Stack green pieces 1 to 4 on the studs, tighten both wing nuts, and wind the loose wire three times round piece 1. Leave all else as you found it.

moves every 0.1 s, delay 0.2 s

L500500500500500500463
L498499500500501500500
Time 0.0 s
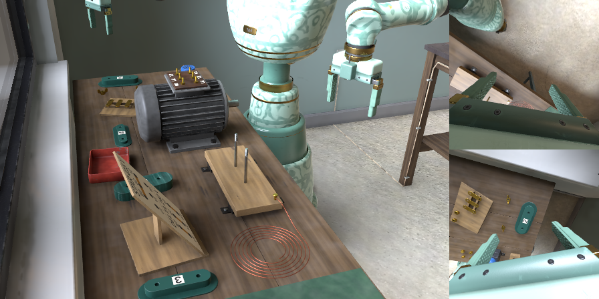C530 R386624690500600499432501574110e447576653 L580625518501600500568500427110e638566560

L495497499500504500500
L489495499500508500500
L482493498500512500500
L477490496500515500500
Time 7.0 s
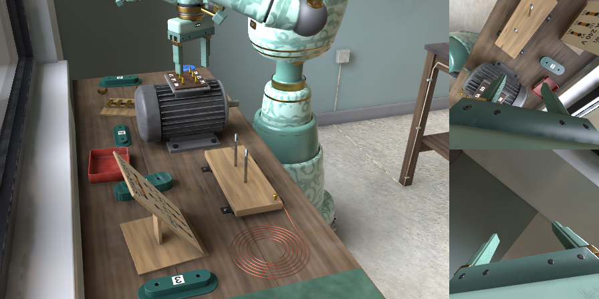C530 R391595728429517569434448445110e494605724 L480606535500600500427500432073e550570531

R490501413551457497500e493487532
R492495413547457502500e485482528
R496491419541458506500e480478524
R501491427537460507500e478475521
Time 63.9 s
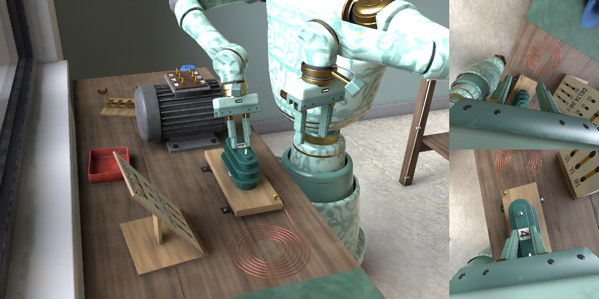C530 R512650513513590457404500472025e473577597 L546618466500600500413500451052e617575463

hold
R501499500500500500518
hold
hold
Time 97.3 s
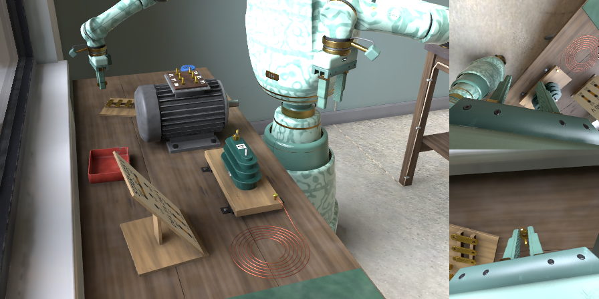C530 R386668669500600500456500590017e443584706 L564618510500600500425500433052e635575523

R527456482e504479516
R525458482
R522463484
R516474489
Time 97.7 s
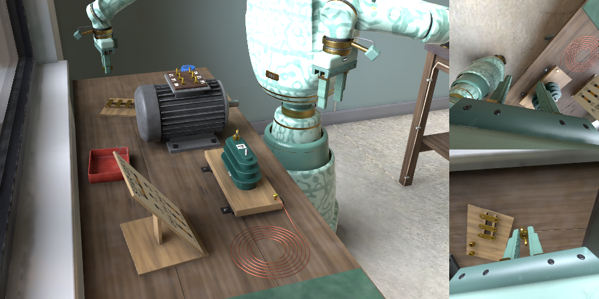C530 R396650662499600500456499590017e445576714 L564618510500600500425500433052e635575523

R510484494
R505493497
R502497498
hold
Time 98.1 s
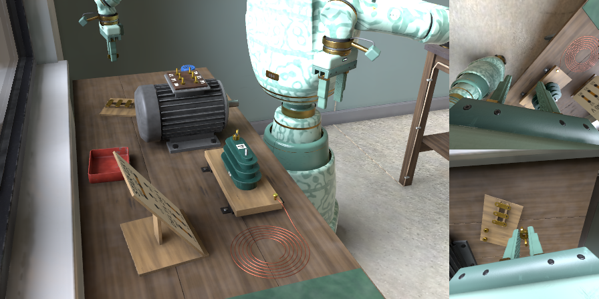C530 R402640658500600500456500590017e445574715 L564618510500600500425500433052e635575523

hold
hold
B500504498
B501511494
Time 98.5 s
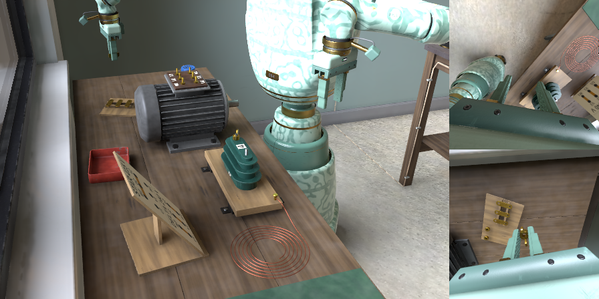C530 R402640657500600500456500590017e445574715 L564618510500600500425500433052e635575523

B502519489
B503526485
B503533482
B504540478
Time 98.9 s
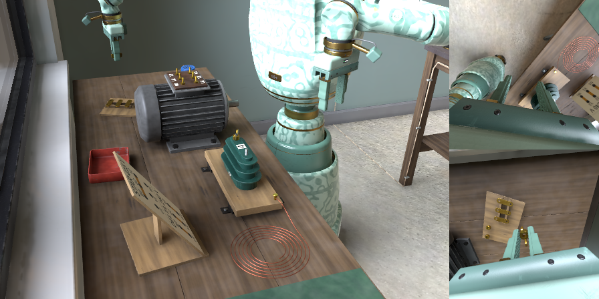C530 R407640656500600500459500591017e451574712 L564618505500600500424500436052e636575515

R501499500 B505546474
B506551471
B506556469
B507559467
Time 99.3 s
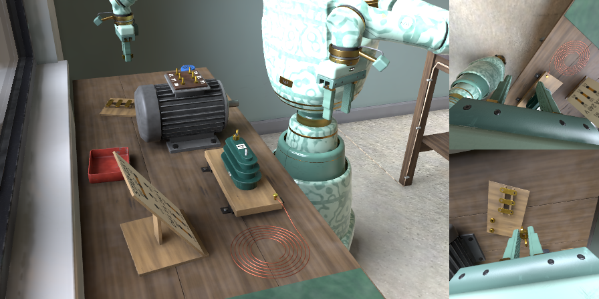C530 R419640653500600500466500594017e467574705 L565618490500600500419500441052e636575495

B507562466
B507563465
B507564464
B508564464
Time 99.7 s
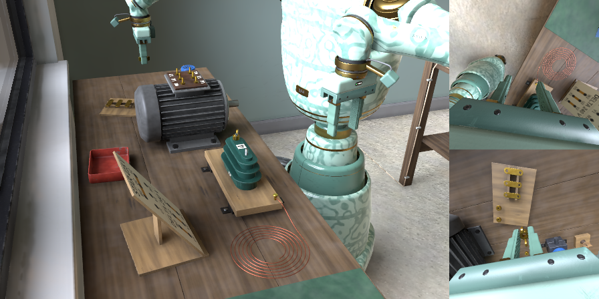C530 R435640646500600500476500597017e488574693 L563618469500600500413500450052e635575467

B508563465
B507560466
B506557468
B506553470
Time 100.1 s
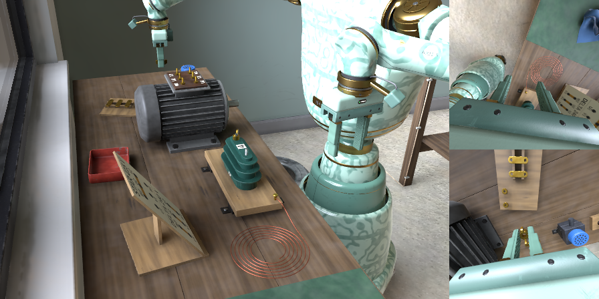C530 R450640637500600500486500599017e509574679 L559619448500600500409500459052e630575438

B505548473
B504542476
B504536480
B503529484
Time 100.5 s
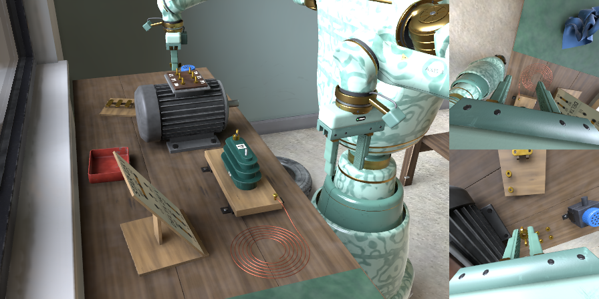C530 R462640630500600500494500600017e523574667 L555619432500600500406500467052e625575417

B502522488
B501515492
hold
hold
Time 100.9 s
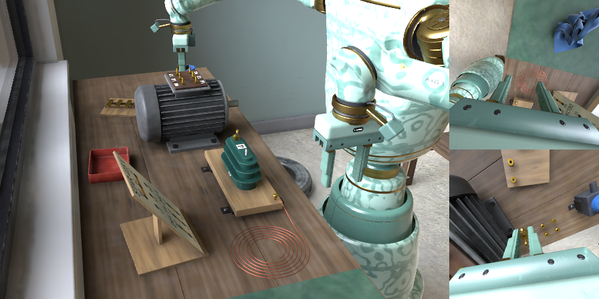C530 R467640626500600500498500600017e530574660 L552619424500600500404500471052e622575406

hold
hold
hold
hold
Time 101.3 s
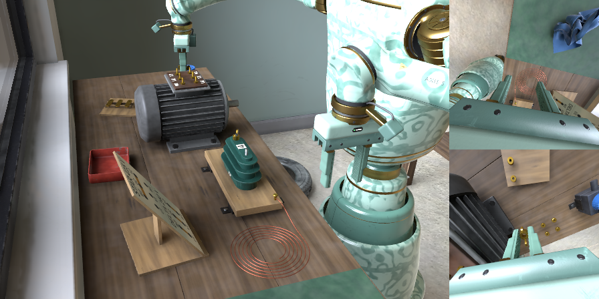C530 R467640626500600500498500600017e530574660 L552618425500600500404500471052e622575406

hold
R504498497500498500500
R509497493500495500500
R516494487500491500500
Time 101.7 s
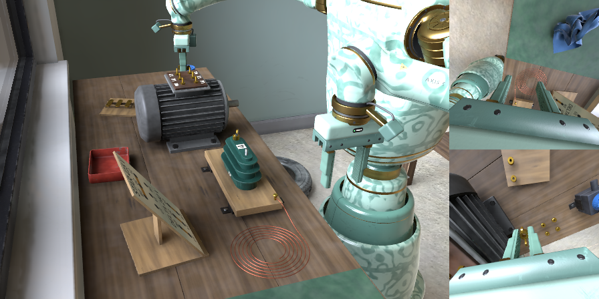C530 R467640626500600500497500600017e530573660 L552618424500600500404500471052e622575406

R523492481500488500500
R529490476500484500500
R532489473500482500500
R533489471500481499500
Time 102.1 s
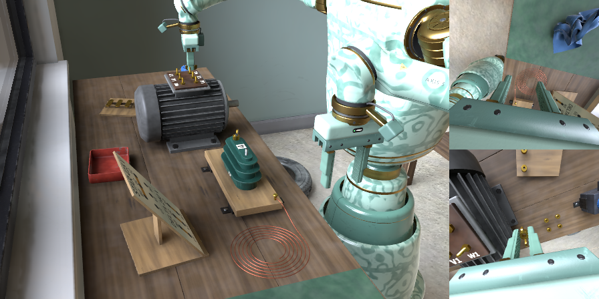C530 R476637618499600500480500598017e533573662 L552618424500600500404500471052e622575406

R532490470499481499500
R530491468499481499500
R529492466500481499500
R527494465500481499500
